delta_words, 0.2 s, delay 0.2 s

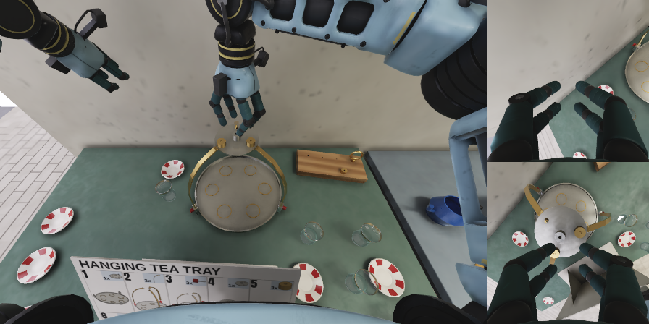R -14 271 328, -2 100 0, 77 2 -64, 34, tips 19 -25 131, 19 25 131, -19 25 131, -19 -25 131. L -325 225 450, 0 77 64, 71 45 -54, 21, tips 19 18 131, 19 -18 131, -19 -18 131, -19 18 131. Base. Head 0 52. Camera 634, 0 79 61, 100 0 0

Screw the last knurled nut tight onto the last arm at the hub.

R right 118 down 22 away 37 tipaway 1 ccw 2 tipleft 2 open 1i500500500m500500500r500500500 L right 1 open 1t500500500i500499500m500499500r500500500 B500500500
